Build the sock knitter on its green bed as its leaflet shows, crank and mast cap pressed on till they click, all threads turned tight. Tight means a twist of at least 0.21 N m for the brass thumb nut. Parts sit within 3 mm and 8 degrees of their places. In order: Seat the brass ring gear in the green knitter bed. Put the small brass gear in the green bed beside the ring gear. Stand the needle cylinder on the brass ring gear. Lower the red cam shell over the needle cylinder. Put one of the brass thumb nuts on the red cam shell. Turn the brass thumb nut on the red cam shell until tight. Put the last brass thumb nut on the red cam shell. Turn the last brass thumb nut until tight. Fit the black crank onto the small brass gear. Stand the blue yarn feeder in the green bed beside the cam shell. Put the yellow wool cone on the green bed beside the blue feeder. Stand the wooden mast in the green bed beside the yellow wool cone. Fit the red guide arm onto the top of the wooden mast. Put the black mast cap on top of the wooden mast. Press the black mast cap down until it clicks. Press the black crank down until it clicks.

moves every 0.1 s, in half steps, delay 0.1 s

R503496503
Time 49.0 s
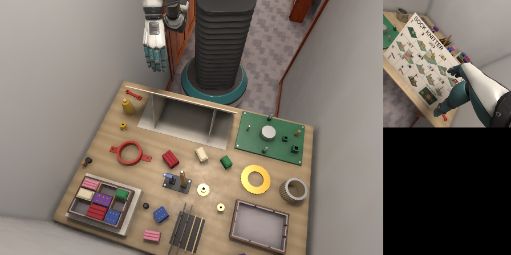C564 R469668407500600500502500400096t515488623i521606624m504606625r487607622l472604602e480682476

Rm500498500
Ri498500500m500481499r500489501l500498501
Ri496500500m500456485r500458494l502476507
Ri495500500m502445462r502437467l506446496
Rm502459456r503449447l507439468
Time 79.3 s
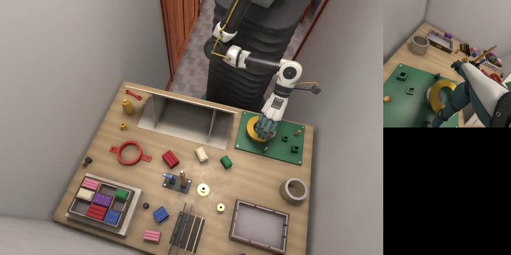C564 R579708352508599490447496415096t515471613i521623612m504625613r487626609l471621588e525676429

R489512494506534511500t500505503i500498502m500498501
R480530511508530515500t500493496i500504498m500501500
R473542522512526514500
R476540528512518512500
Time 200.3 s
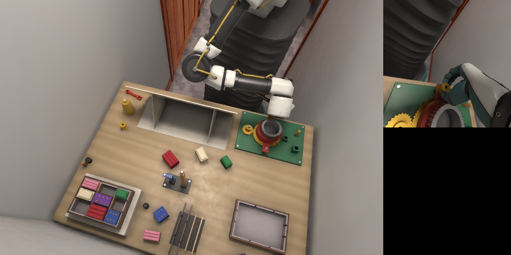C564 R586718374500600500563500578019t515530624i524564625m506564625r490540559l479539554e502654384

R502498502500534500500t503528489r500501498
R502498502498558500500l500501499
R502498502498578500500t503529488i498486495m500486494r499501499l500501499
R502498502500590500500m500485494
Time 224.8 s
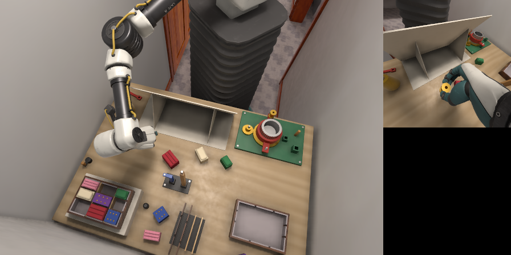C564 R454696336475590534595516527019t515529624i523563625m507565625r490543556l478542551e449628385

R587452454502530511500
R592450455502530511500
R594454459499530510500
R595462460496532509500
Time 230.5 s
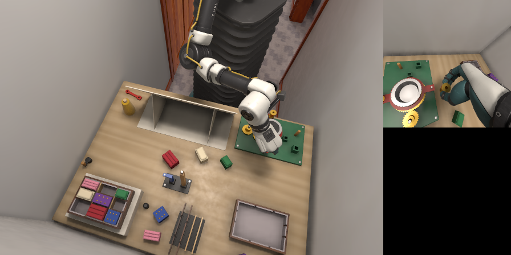C564 R567698331512597523555512417019t515529624i523563625m506565625r490543556l478542551e502664404

R514502503497538497500
R515504505498538494500
R512508509498536494500
R513512512498536494500
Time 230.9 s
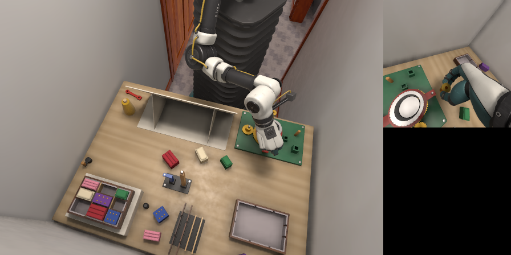C564 R570699330520597516531509406019t515529624i523563625m506565625r490543556l478542551e507669410

R512518517498536494500
R513524519498534494500
R511532517501526496500
R507540514501516497500
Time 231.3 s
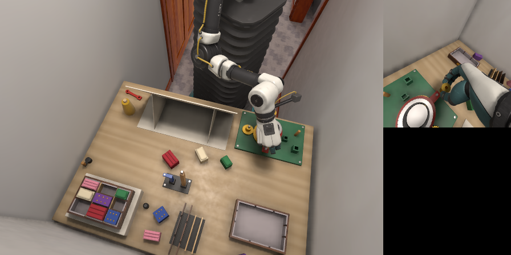C564 R573703332527596509507507401019t515529624i523563625m506565625r490543556l478542551e513674417

R503538508
R501530502
R500516500
R501504502
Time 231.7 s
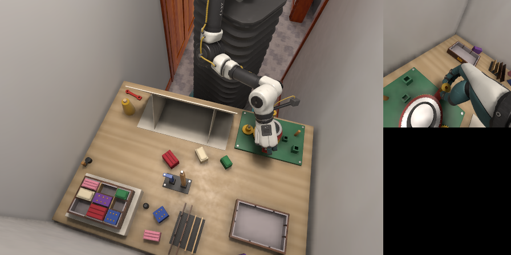C564 R574711334529595508500508400019t515529624i523563625m506565625r490543556l478542551e515676422

hold
hold
hold
R503498503494502500500
R504498505490502502500t500516495i500493498
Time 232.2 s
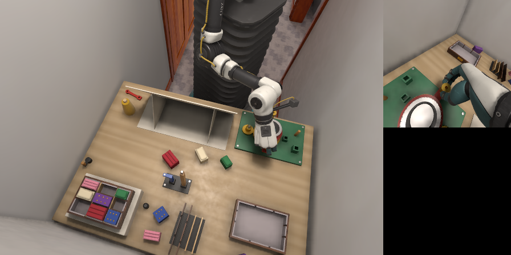C564 R574712334529595508500508400019t515529624i523563625m506565625r490543556l478542551e516676422

R505500507489500504500
R505500507491500503500
R502506506494500502500
R501510502
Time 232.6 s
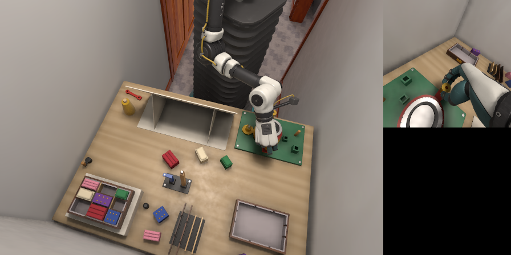C564 R574713334527596501499501400019t513529624i524562625m506565625r490543556l478542551e517678426

R500512500
R503510501t503515495
hold
R501506504500500500500
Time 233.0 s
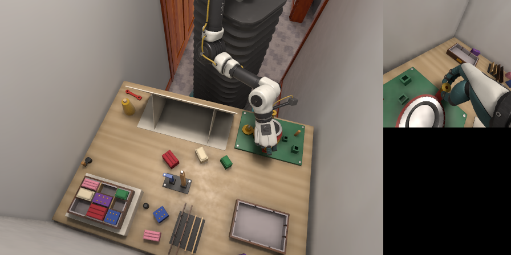C564 R574715334527596500499500400019t514530624i524562625m506565625r490543556l478542551e517678426

hold
hold
R499500503
R499494503
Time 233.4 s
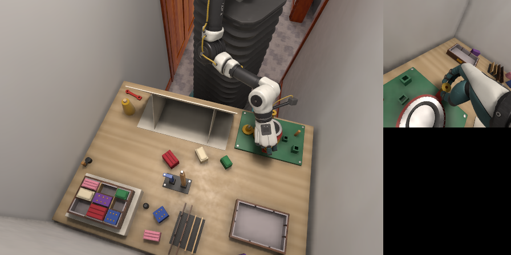C564 R575715334528596499500499400019t515530624i524562625m506565625r490543556l478542551e517678427

R501490504
R503486503
hold
R501492502
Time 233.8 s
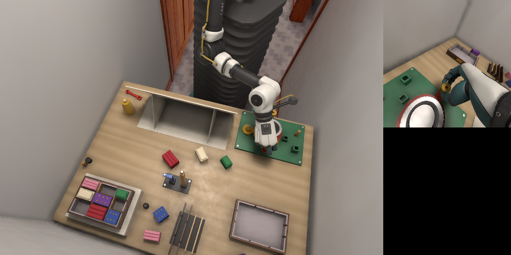C564 R574714335527596500499500400019t515530624i524562625m506565625r490543556l478542551e517678427

hold
hold
R501498502501500497500
R498500501
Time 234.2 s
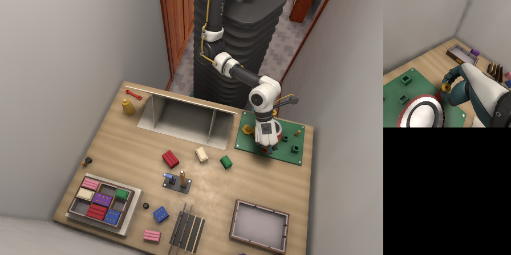C564 R574713335527596500499500400019t515530624i524562625m506565625r490543556l478542551e517678426

R498504501501500497500
R501508502
R501508502
R501506502t503515496i498492498
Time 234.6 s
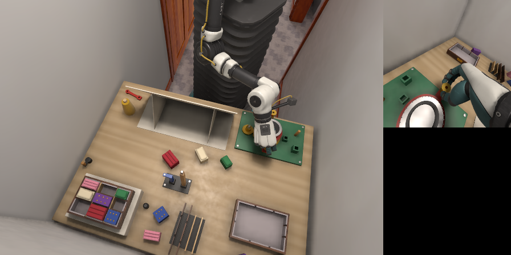C564 R574715335529596501500501400019t515529624i524562625m506565625r490543556l478542551e516678426

R501504502
hold
hold
hold
R501500502499500498500
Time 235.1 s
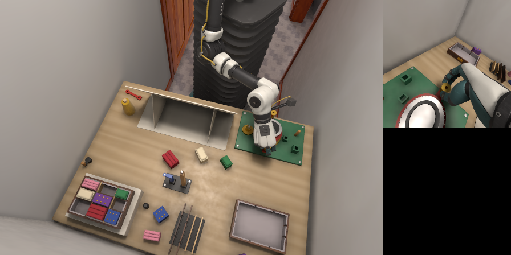C564 R574716335529596501500501400019t515529624i524562626m506565625r490543556l478542551e516678426

R501506502
R501508502
R501504502500502500500
R501500502500510500500
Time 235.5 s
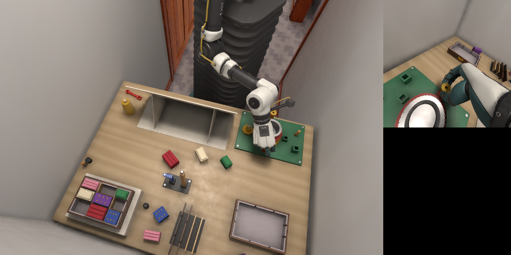C564 R574717335530595500500501400019t516529624i524562626m506564625r490543556l478542551e516678427

R501500502500522500500
R501498502500528500500
R501498504500528500500
R501498502500528500500
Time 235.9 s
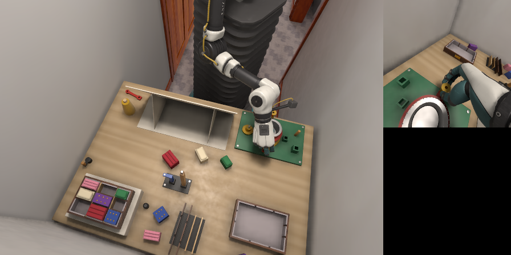C564 R574718335530595497487501401019t516529624i524562625m506564625r490543556l478542551e519679429

R501498502500526500500
R501498502500516500500t501516496i499492497m500492497
hold
hold
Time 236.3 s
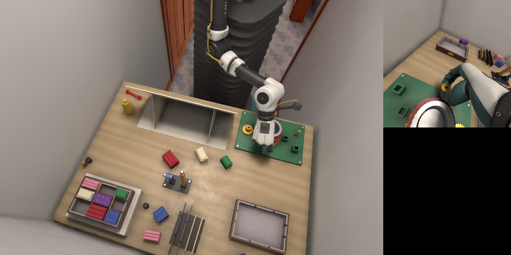C564 R574718335530595492471501404019t515529624i524562625m506564625r490543556l478542551e524680430

Rt501512497i499495498m500494498
Rt500504499i499498499m500498499
Rt500499500i500501500m500501500
Rt500497500i500503500m500503500
Rt500495500i500505500m500505500
R501498502t500488500i500514500m500512500r500500503l500498504
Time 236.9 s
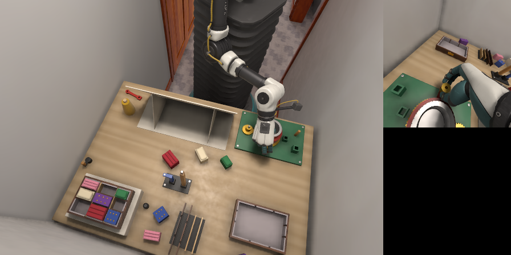C564 R574718334529595492470501404024t515526624i524564625m506567625r490543556l478542551e524680430

Rt500491500i500511500m500509500r500499504l500499503
Rr500498507l501498506
Rr500499504l501500503
Rr500501503l500500503
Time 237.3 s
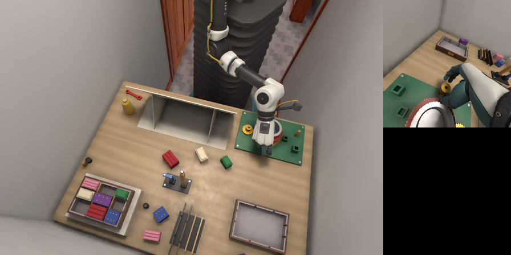C564 R574718334529595492470501404043t515518624i524576625m506576625r490541562l478540556e524680430

R501496504499500503500r500500502l500500502
R503498501499496504500r500500502
R503498501501490508500t500497500
R502498499501482515500r500500501l501500501
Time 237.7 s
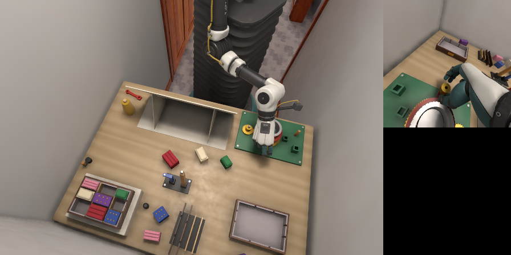C564 R574718334528596492472500404043t515519624i524576625m506577625r490541564l478540558e524680430

R502498499501474521500r500499501
R504498499502470523500
R504498499502470523500r500499501l500499501
R504498499502470523500
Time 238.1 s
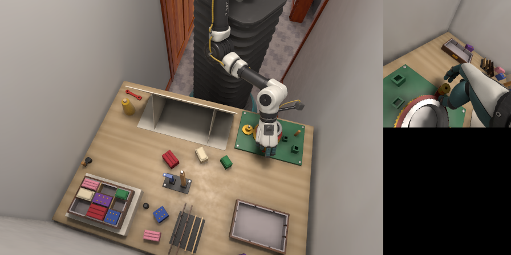C564 R574718334513599498493499400045t515516624i524576625m506577625r490540566l479539559e526679427

R504496499501472521500
R504496499500478517500t500501500
R503498497500486511500
R509498488
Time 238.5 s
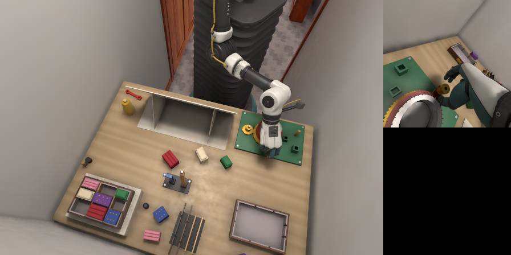C564 R574718333501600500508500400045t515516624i524576625m506577625r490540566l478539560e528678426

R513496478
R518496474
R519496476t500503500
R513496476t501508500
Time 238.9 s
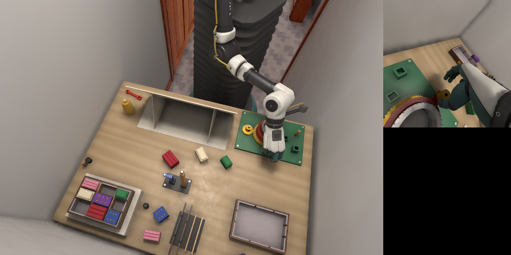C564 R577718329500600501510501400053t515509624i524576625m506577625r490540566l478539560e533676421

R502496471t501512500
R488496472498500501500t499514499
R477496478t496515499
R470498494t492512499
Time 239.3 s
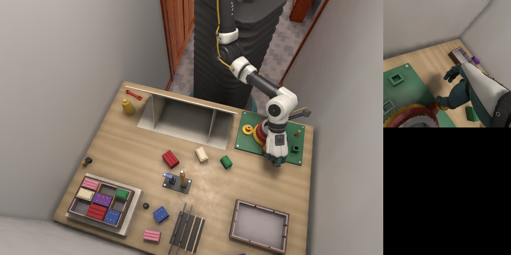C564 R578718325501600500509500400047t523514625i524576625m506577625r490540566l478539560e534675418

R465498504t489509499
R471498521t489502499
R483498530t491495500
R499500532t494491501
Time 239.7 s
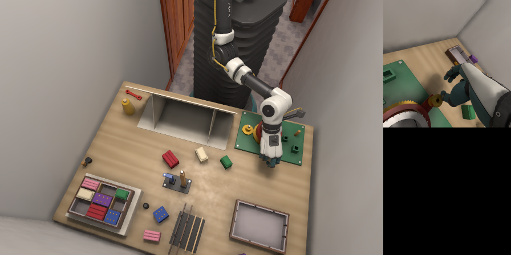C564 R572718325500600500509500400031t513530622i524576625m506577625r490540566l478539560e529675418

R511500530t498488502
R521500522t502487502
R528500513t505488502
R532498499t509491501
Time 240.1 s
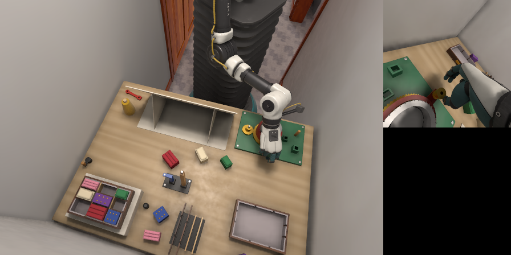C564 R573718330500600500510500400043t504518623i524576625m506577625r490540566l478539560e529677422

R527496486t513497501
R517496477t513503501
R505496473t511509501
R490496474t506513500
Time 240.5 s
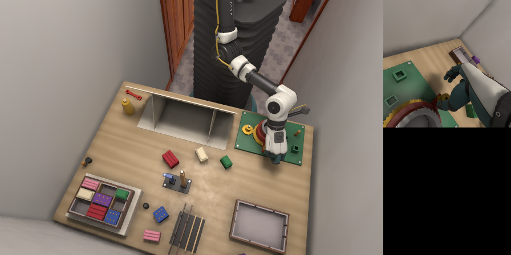C564 R578718327500600500510500401057t517505624i524576625m506577625r490540566l478539560e533676421

R478496480t501515500
R472496493t496515499
R469496503t491512499
R476500509t488505499
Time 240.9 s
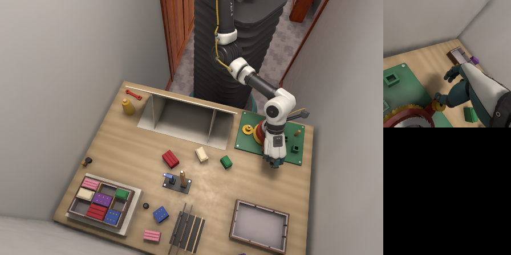C564 R575718324501600500509500400039t527522624i524576625m506577625r490540566l478539560e532675418

Rt489498501
Rt489493501
Rt491490501
Rt493489501
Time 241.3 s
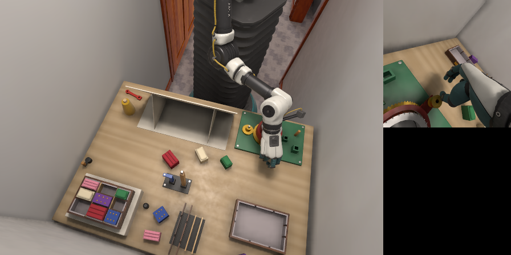C564 R573718324500600500510500400034t515527623i524576625m506577625r490540566l478539560e529675418

R498500507t496488501
R494500517t499488501
R492500526t502488501
R501500532t504489501
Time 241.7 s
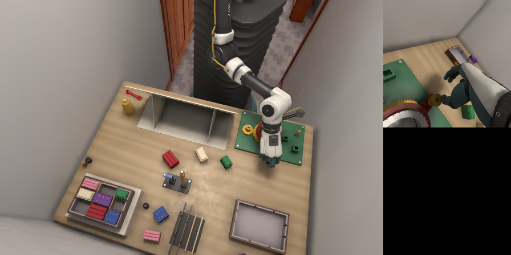C564 R572718325500600500510500400041t509521623i524576625m506577625r490540566l478539560e529675419

R513498529t505491501
R522496520t507494501
R529496509t508498501
R526496495t506502500
